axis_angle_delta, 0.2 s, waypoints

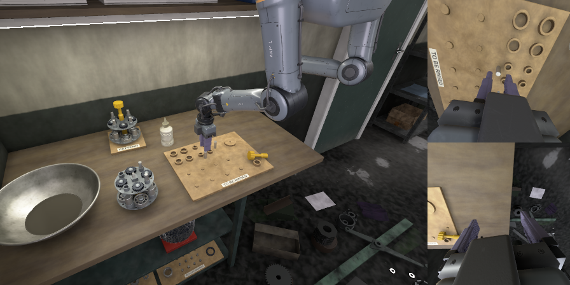R 274 -281 1001, 0 0 -100, 0 -100 0, 94. L 283 194 904, 0 0 -100, 99 -17 0, 29. Base. Camera -345 695 1519, 60 -53 -60, -63 -77 4

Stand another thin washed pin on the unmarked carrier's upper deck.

left position: -0.1 0.1 -2.0; rotation: 0.05 -1.00 0.00 0.5
base: 0.0 0.0 0.0
